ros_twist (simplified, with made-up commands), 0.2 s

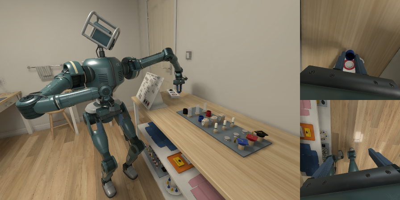R 379 -173 108, 0 0 -100, 0 -100 0, 110. L 210 678 78, 5 -2 -100, -28 -96 0, 27. Base. Camera 986 -440 484, -69 63 -34, 69 73 -5

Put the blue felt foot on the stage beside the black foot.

right_twist: {linear: {x: 0.000, y: 0.000, z: 0.000}, angular: {x: 0.00, y: 0.00, z: 0.00}}
right_gripper: {position: 0.110}
left_twist: {linear: {x: -0.241, y: 0.110, z: 0.013}, angular: {x: -0.03, y: -0.12, z: 0.00}}
left_gripper: {position: 0.027}
cmd_vel: {linear: {x: 0.000, y: 0.000}, angular: {z: 0.00}}
